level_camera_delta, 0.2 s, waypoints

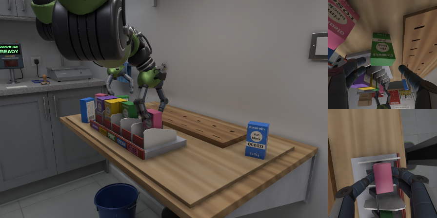R -36 208 736, 6 96 -28, -80 -12 -59, 30, tips 0 -23 145, 12 24 147, -12 24 147. L -199 203 1104, 26 84 -48, 94 -10 34, 73, tips 0 45 146, 12 -44 146, -12 -44 147. Base. Camera 338, 0 25 97, 100 0 0

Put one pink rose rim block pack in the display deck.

R501480500499501499516t500490500i500509500m500509500 L501527500501500500488t500494500i500507500m500507500 B500500500
